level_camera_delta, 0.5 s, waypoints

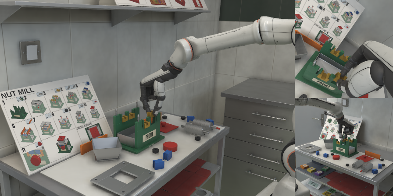R 26 377 1153, -1 100 -1, -78 0 62, 0, tips 21 52 176, 23 83 177, 9 64 89, -14 61 80, -31 59 72. Base. Camera 530, 0 27 96, 100 -2 0

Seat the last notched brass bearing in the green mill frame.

R501518500507500510499t501514495i502485495m500499500r500500500l501499501 B500500500
